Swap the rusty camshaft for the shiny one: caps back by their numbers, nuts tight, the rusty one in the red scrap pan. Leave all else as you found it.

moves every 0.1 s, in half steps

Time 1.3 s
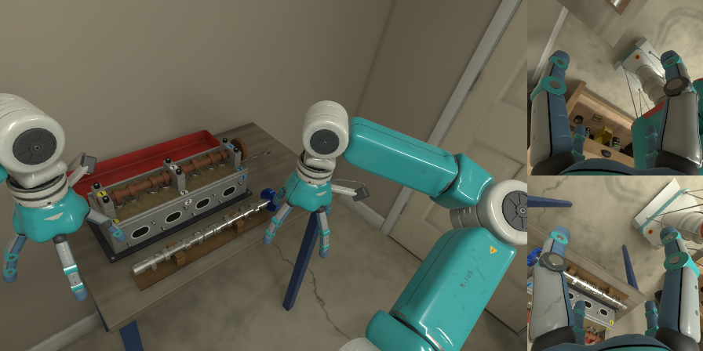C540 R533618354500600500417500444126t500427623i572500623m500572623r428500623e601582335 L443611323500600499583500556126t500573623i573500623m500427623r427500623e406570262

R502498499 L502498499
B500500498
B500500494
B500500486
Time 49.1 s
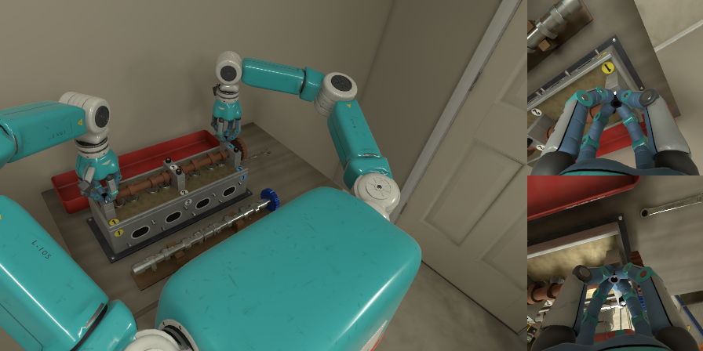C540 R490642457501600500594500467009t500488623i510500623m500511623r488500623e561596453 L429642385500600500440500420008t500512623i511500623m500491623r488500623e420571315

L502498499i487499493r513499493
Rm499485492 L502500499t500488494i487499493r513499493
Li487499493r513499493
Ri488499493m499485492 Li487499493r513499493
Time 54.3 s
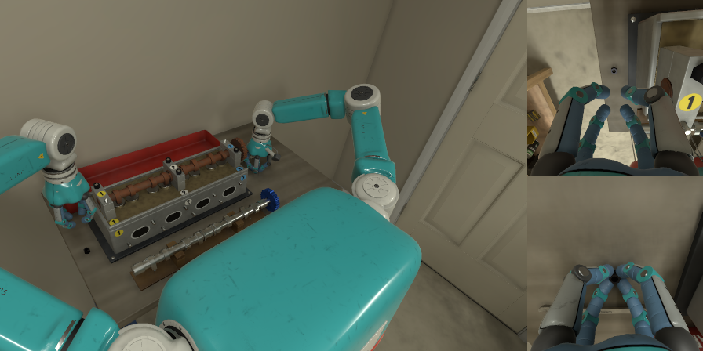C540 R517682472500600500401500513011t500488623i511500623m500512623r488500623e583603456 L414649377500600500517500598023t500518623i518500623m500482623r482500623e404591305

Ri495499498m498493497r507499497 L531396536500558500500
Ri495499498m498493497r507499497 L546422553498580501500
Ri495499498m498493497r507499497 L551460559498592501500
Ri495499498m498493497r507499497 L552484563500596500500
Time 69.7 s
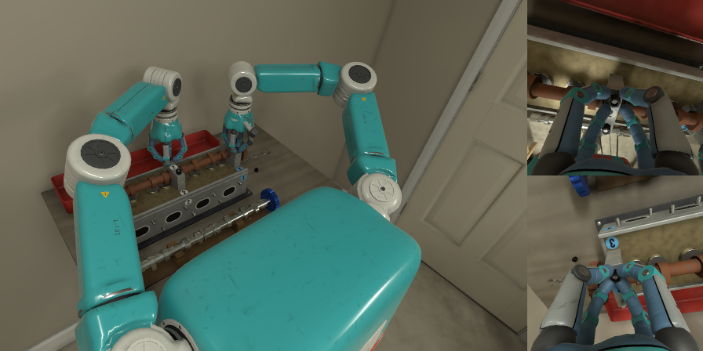C540 R498644447500600500402500520010t500488623i512500623m500511623r489500622e571587451 L455643426500600500494500600020t500517623i517500623m500483623r483500623e444596355

R503496497500396500500t500509495i487501493m500486492r510501494 L502496499500606500500
R503496497500396500500t500510494i486501492m500484491r512501493e498510504 L503496497500606500500
R504496499502396499500i486501492r512501493 L502498499500606500500
R504496499502396499500i486501493m500485492r512501494 L502496499500606500500
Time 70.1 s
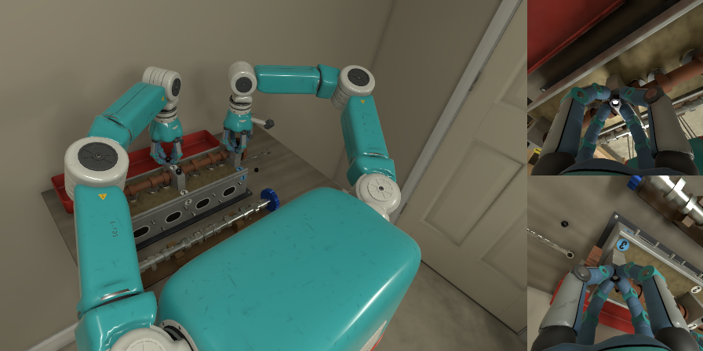C540 R498644447500600500416500446009t500489622i511500622m500511623r489500622e571590452 L455643427501600500567500575020t500517623i517500623m500483623r483500623e443597355

R504496499500396500500i487502493r512502494 L502498499498608501500
R504496499500394500500i487502493r512502494e498510504 L503498497498608501500
R503496500502394499500i487502493r512502493 L503498497500606500500
R503496500502396499500i487502493r513502493 L502496499500606500500
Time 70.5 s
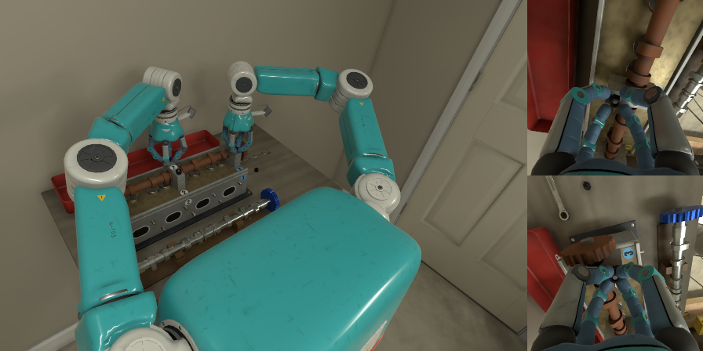C540 R498644446500600500478500402009t500489622i511500622m500511623r489500622e571593453 L455643426500600500600500505020t500517623i517500623m500483623r483500623e443599355

R503496500500396500500i487502493m500485491r513502493e500508503 L502496499500608500500
R503496500500396500500i487502493r512502493 L503498500500608500500
R503496500500396500500i487502493r512502493 L502496499500606500500
R503496500500396500500i487503493m500485492r512503493 L502498499500606500500
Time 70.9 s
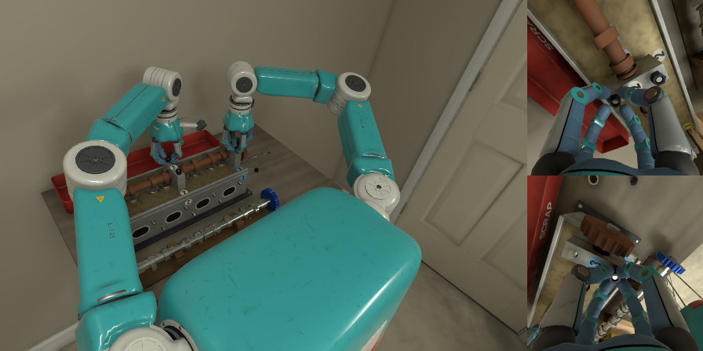C540 R498644446500600499553499415009t500488622i511500622m500511623r489500622e571595454 L455643427500600500573500432020t500517623i517500623m500483623r483500623e443600356

R503496500502396499500t500509496i489503494m500487493r511503494e500510503 L502498499498608501500
R503496500502398499500t500510495i488503493m500486492r512503493 L502496499498604501500
R503496500500430500500i488503493m500485491r512503493 L503496500500572500500
R503496500500472500500i488503493m500484491r512503493
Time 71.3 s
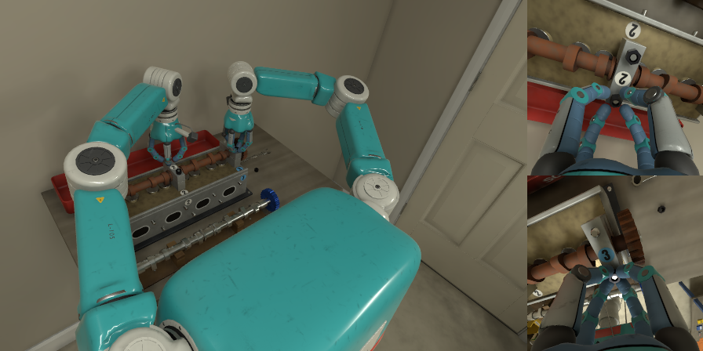C540 R499644446500600500591500459009t500488623i511500622m500511623r489500622e570598454 L455643427500600500521500402020t500517623i517500623m500483623r483500623e443601356

Ri488503493m500485491r512503493
Ri488503493r513503493
Rt500509495i490503494m500488493r511503494 Lt500498500i497500500m500502500r502500500
Rt500504498i496501498m500495498r505501498 Lt500495500i495500500m500504500r504500500
R503496500500504500500t500499500i501500500m500501500r499500500 L500496497500498500500i495500500m500504500r504500500
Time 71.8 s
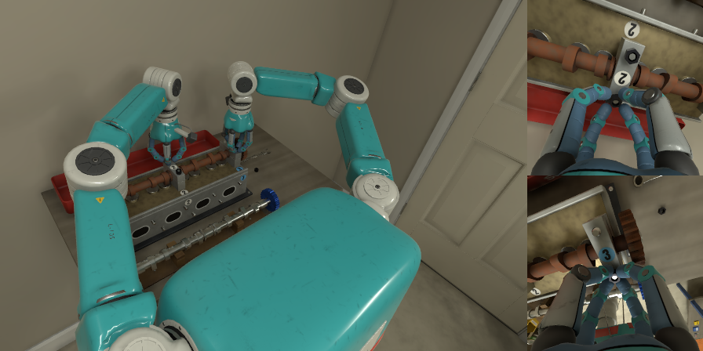C540 R499643446500600500592500460010t500488623i512500622m500511623r489500623e570598454 L455643427500600500521500402015t500514623i515500623m500485623r485500623e443601356

R503496500500506500500t500498500i502500500m500502500r498500500 L500496497500494500500t500495500i494500500m500505500r505500500
R501496502501508502500t500497500i503500500m500503500r497500500 L502496499501492502500t500495500i494500500m500505500r505500500
R500496500501522502500t500497500i503500500m500503500r497500500 L502498499501480502500t500501500i499500499m500505500r505500500
R500496497500542500500t500498500 L502498499500460500500t500497498i495500497m500503498r503500498
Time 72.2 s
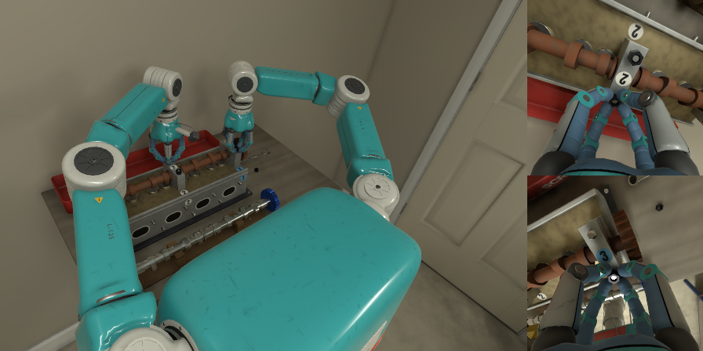C540 R499643447500600500586500449017t500484623i514500622m500514623r485500623e570598454 L455643426500600500532500405011t500513624i513500624m500488624r488500624e442600356

R500498497500570500500r499500499e500490497 L502498499500430500500t500493496i490500494m500508495r508500495
R502498499500596500500i501500500m500502500r499500500 L502498499500406500500t500489494i484500491m500513491r512500492
R502496499500608500500t500499500i501500500m500502500e503482495 L502496499502392499500t500489494i484500491m500514492r514500492
R502496499500612500500i502500500m500502500 L502496499502388499500
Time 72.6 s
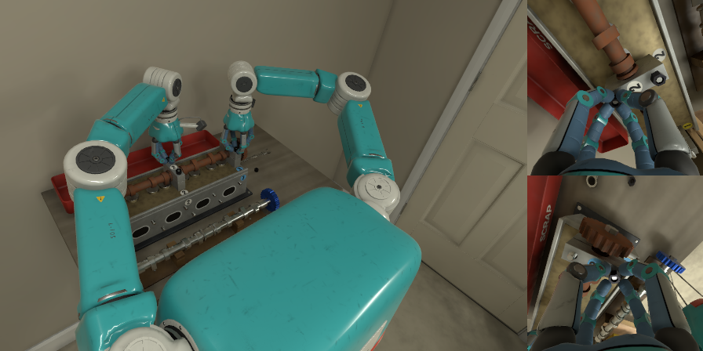C540 R499643447500600500532500405019t500483623i516500623m500516623r484500623e571595454 L455643426500600500586500449009t500511623i511500623m500489622r489500622e443600356

R502498499501612502500r499500500 L502494499500388500500i485500492
R502498499501612502500 L502494499500386500500
R502496499500614500500r499500500e503484495 L502496499501386502500
R500496497500614500500 L502496499503388500500
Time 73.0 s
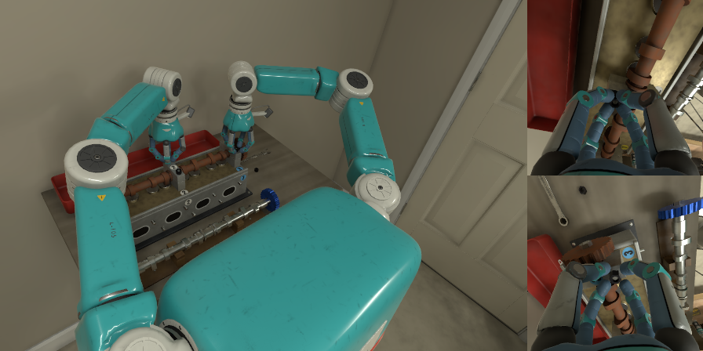C540 R499643447500600500451500413021t500483623i517500623m500517623r483500623e571592453 L455643426500600500596500529009t500511623i511500623m500489622r489500622e443599356

R502496499500612500500 L502494499502388499500
R502498499500612500500e503486495 L502494499500386500500
R502498499501612502500 L502496499500386500500e506488500
R502496499501612502500 L502494499501388502500
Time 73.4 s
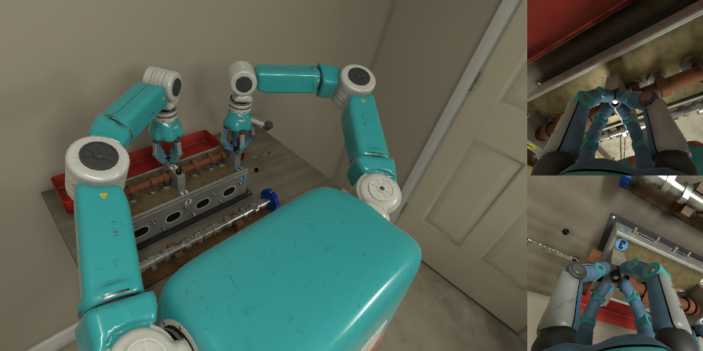C540 R499643447500600500403500477021t500483623i517500623m500517623r483500623e571589451 L455643426500600500542500591009t500511623i511500623m500489622r489500622e443597355

R502498499500612500500e499484493 L502494499500388500500
R502498499500612500500 L502496499502388499500
R500496497501612502500 L502494499503388500500
R500496497501614502500e501484492 L502494499500388500500
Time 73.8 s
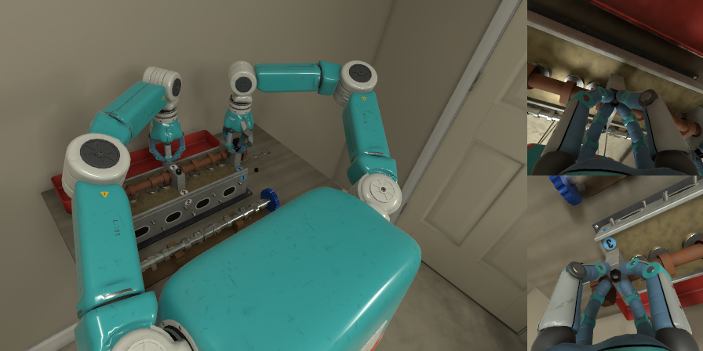C540 R499643447500600500418500557021t500483623i517500623m500517623r483500623e571586450 L455643426500600500461500592009t500511623i511500623m500489623r489500622e443595355

R502498499498614501500 L502496499500386500500
R500496497498612501500 L502494499500386500500
R502496499500612500500e501482492 L502494499500388500500
R502498499500612500500 L502494499502388499500
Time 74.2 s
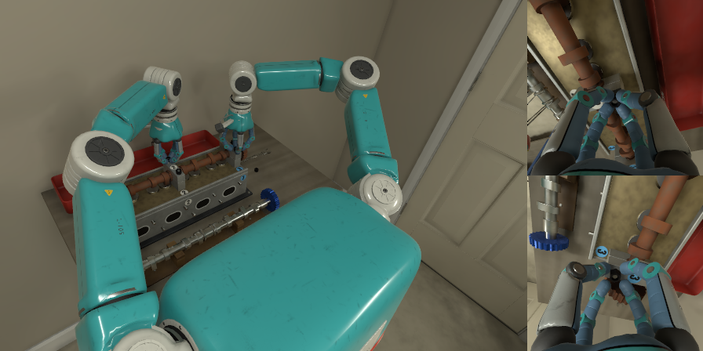C540 R499643447500600500487500599021t500483623i517500623m500517623r483500623e571583448 L455643426500600500406500533009t500511623i511500623m500489623r489500622e445594355

R502498499500612500500 L502494499503388500500
R502498499500612500500e498480489 L502494499500386500500
R503496497501612502500 L502494499500386500500
R503496497501610502500 L502494499500390500500
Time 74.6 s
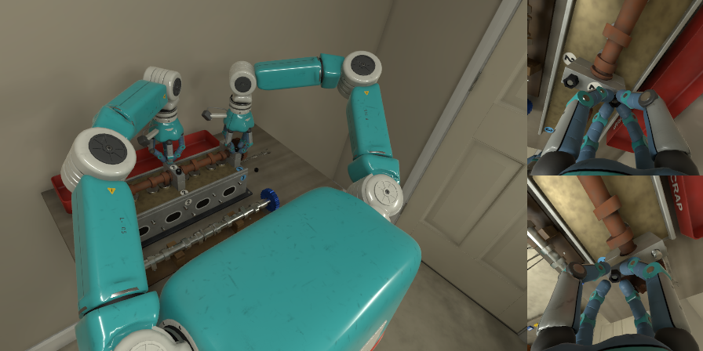C540 R499643447500600500565500576021t500483623i517500623m500517623r483500623e571578446 L455643426500600500412500452009t500511623i511500623m500489623r489500622e445592354

R502496499500576500500 L502494499500426500500
R502496499500532500500 L502494499500470500500
hold
R502498499
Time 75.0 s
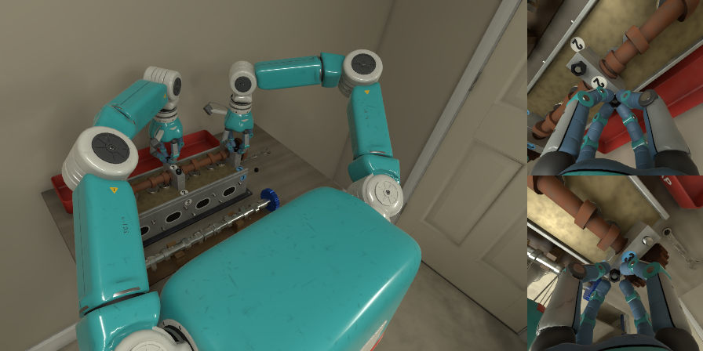C540 R499643447500600500581500558021t500483623i517500623m500517623r483500623e571577445 L455643426500600500426500433009t500511623i511500623m500489622r489500622e446591354

L502494499501500502500
hold
R502496499500498500500t500505500i496500500m500495500r504500500 Lt500493497i491501496m500509496r508501496
R502496499500496500500 L502494499500502500500t500499499i498500499m500502499r501500499
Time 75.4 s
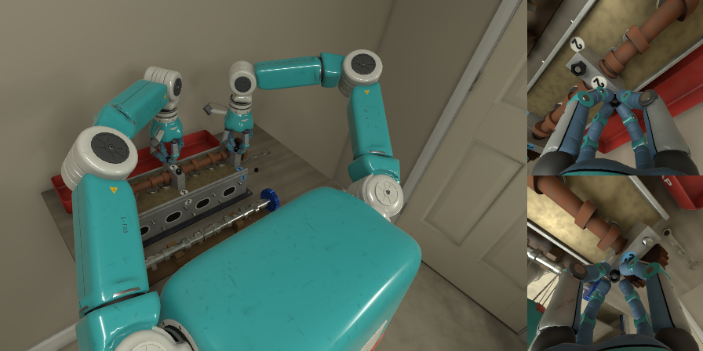C540 R499643447500600500580500559017t500485623i516500623m500515623r484500623e571577445 L455643426500600500426500433010t500512623i512500624m500489623r489500623e446591354

R500498497500496500500t500505500m500495500r504500500 L502494499500504500500t500501500i501500500m500499500r499500500
R500498497500496500500t500505500i496500500m500495500r505500500 L502496499500506500500t500502500i502500500m500498500r498500500
R502498499500488500500t500499500i496500500m500499500 L502496499500514500500t500503500i503500500m500496500r497500500
R502496499500470500500i496500500r503500500 L502498499500530500500t500503499i503500499r497500499
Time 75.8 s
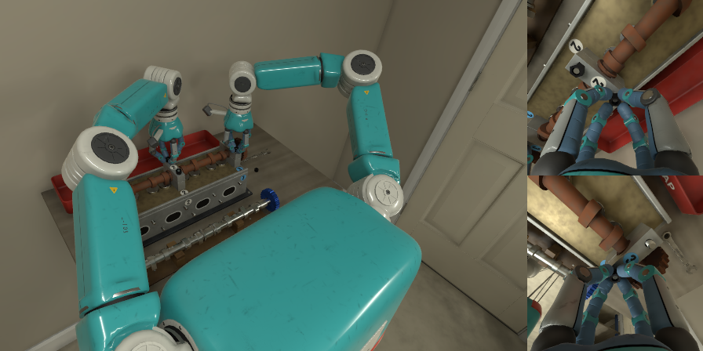C540 R498643447500600500576500566013t500487624i512500623m500513624r488500624e570578446 L455642426500600500420500440015t500515623i514500624m500486623r486500623e446591354

R502498499500446500500t500501499i499500500m500497499r501500499e500504503 L502498499500552500500r497500500
R502498499500416500500t500507497i495500497m500491496r507500496 L500498497500582500500t500502500i503500500m500498500
R502496499500396500500t500511496i489500494m500486493r512500494 L500498497500604500500i502500500
R502496499500390500500t500512494i485500491m500483490r516500491 L502498499498612501500
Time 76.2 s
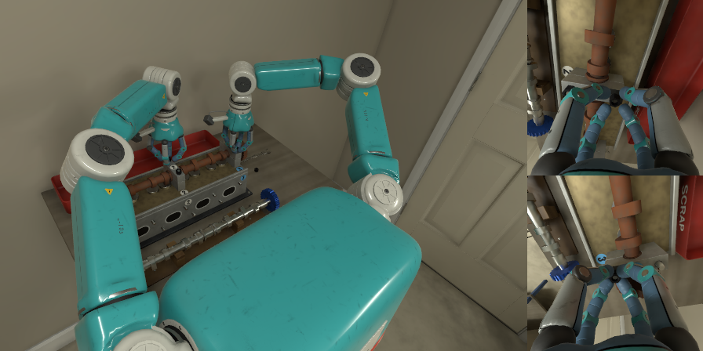C540 R498643447500600500521500598009t500489623i511500623m500511623r489500623e571580447 L455643426500600500400500499020t500517623i517500623m500484623r484500623e445592354

R502496499500388500500e501514507 L502498499498612501500m500499500r499500500
R502496499500386500500m500484491 L502498499500612500500
R502496499500388500500r514500492 L500498497500612500500
R502496499500388500500e501514507 L502496499498612501500
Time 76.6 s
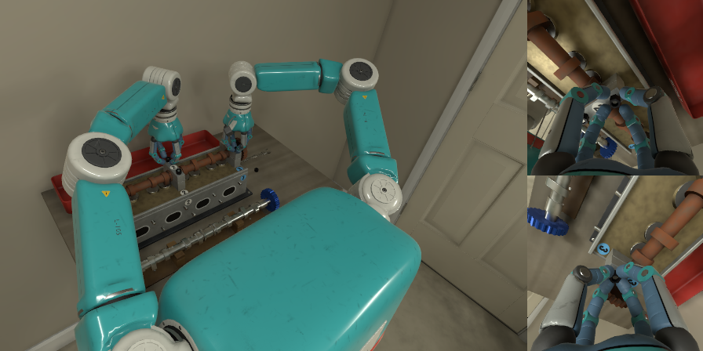C540 R498643447500600499442500582009t500489623i511500622m500511623r489500623e571584449 L455643426500600500432500573021t500517623i517500623m500483623r483500623e444595355

R502496499500386500500 L502496499498614501500
R502496499500386500500 L502498499500614500500
R502496499500388500500 L502498499500612500500
R502496499500388500500e500512506 L502498499500612500500
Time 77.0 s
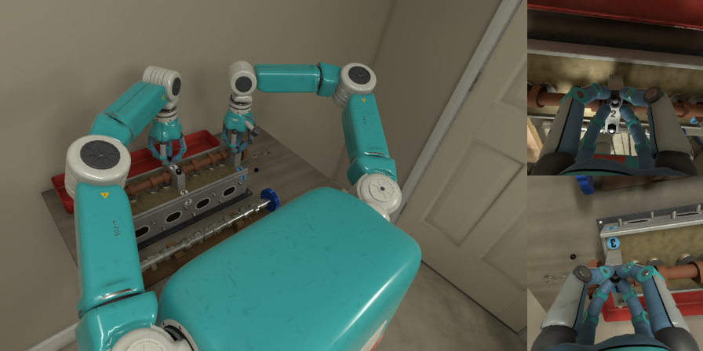C540 R498643446500600499401500512009t500489623i511500622m500511623r489500623e571588451 L455643427500600500509500600021t500517623i517500623m500483623r483500623e444596355

R502496499500388500500 L503496497500612500500
R502496499500388500500 L503496497500612500500
R502496499500388500500e498512504 L502498499500612500500
R502496499500386500500 L502498499500614500500
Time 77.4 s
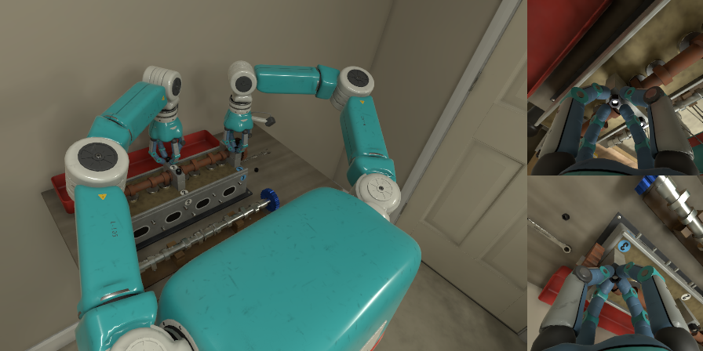C540 R498643446500600499425500434009t500489623i511500622m500511623r489500623e571591452 L455643426501600500580500560021t500517623i517500623m500483623r483500623e443598355

R502496499500386500500 L502496499498614501500
R502496499500388500500e498510504 L502496499500612503500
R502496499501388502500 L502498499500612500500
R502496499501388502500 L500498497500612500500
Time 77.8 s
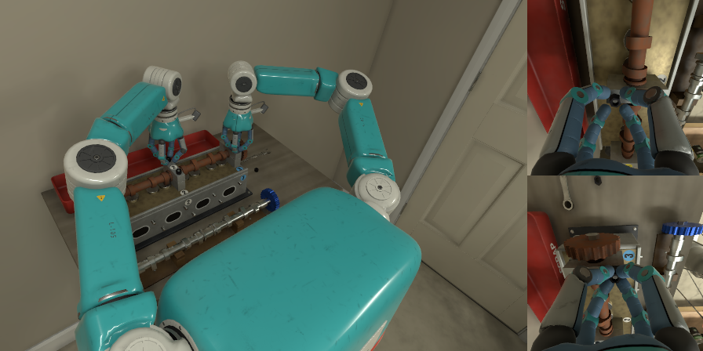C540 R498643446500600500499500400009t500489623i511500622m500511623r489500623e571593453 L455643426500600500598500481021t500517623i517500623m500483623r483500623e443599356

R502496499500386500500 L502498499500612500500
R502496499502386499500e497508503 L502496499500612500500
R502496499502388499500 L500496497498612501500
R502496499500388500500 L502496499498612501500
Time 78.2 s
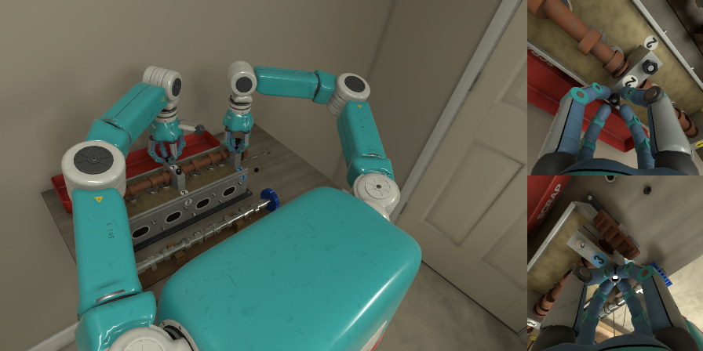C540 R498643446500600500573500432009t500489623i511500622m500511623r489500623e570596454 L455643426500600500552500415021t500517623i517500623m500483623r483500623e442600356

R503496500500404500500 L503498500500596500500
R502496499500448500500 L502498499500554500500
R502496499500484500500t500511494i487501493m501484491r514501493
hold
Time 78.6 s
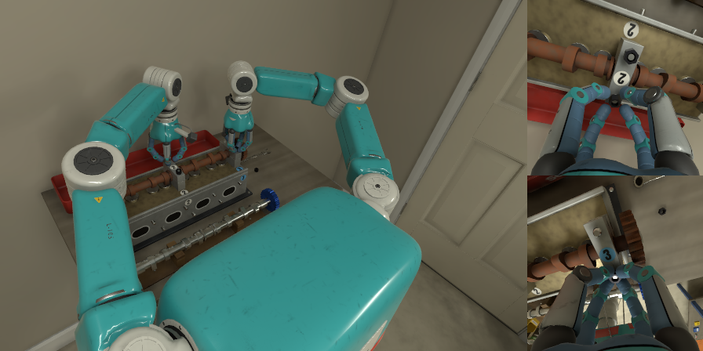C540 R498643446500600500592500460009t500489623i511500622m500511623r489500623e570598455 L455643426500600500521500402021t500517623i517500623m500483623r483500623e442600356

hold
R502496499500502500500t500507497i492501496m501490495r509501496 L502496499500498500500t500495500i495500500m500505500r504500500
R502496499500504500500t500501499i498500499m500498499r501500499 L502496499500496500500
R502496499500506500500t500499500i501500500m500501500r499500500 L502496499500494500500t500495500i495500500m500505500
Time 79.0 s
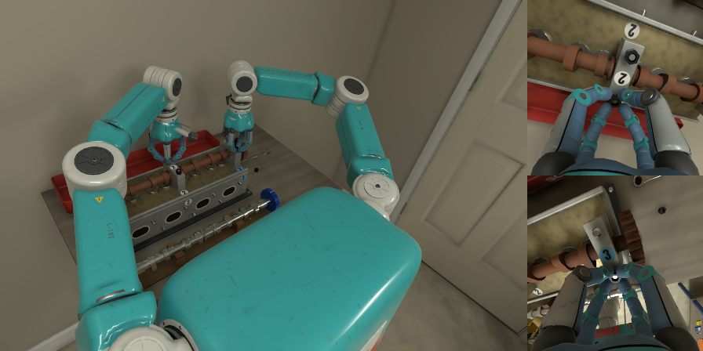C540 R498643446500600500591500458011t500488623i512500623m500512624r488500623e570598455 L455643426500600500522500403013t500513623i514500623m500486623r486500623e442600356

R502496499500510500500t500498500i502500500m500502500r497500500 L502496499500490500500t500495500i494500500m500505500r504500500
R502496499500524500500t500497500i503500500m500503500r497500500e500492497 L502498499500476500500t500500499i495500500m500505500r504500501
R502498499500544500500t500496499i504500499m500504499r496500499 L502498499500456500500t500500499i499500499m500500499r504500500
R502498499500574500500i502500500 L500498500500426500500t500495498i495500497m500505497r503500498
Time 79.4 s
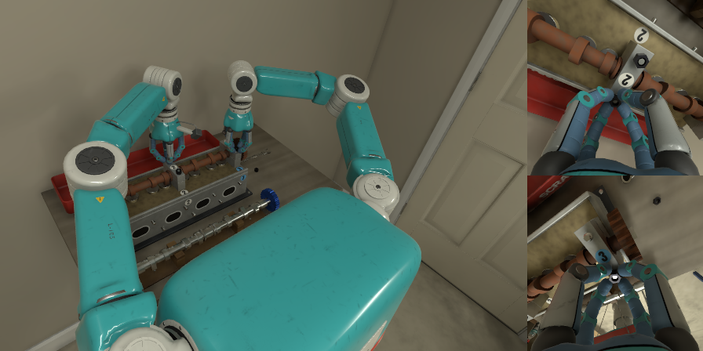C540 R498643446500600500578500437018t500484623i515500622m500515623r485500623e570597454 L455643426500600500546500411013t500513623i512500624m500487624r488500624e443600356

R502498499500600500500t500498500i502500500r498500500e502486496 L500498500500400500500t500491496i490500494m500511494r509500494
R502496499500610500500 L502496499501390502500t500487494i485500491m500516491r513500491
R502496499501612502500i501500500 L502496499503388500500i485500492r514500492
R502498499501612502500e502488496 L502496499502388499500m500516491
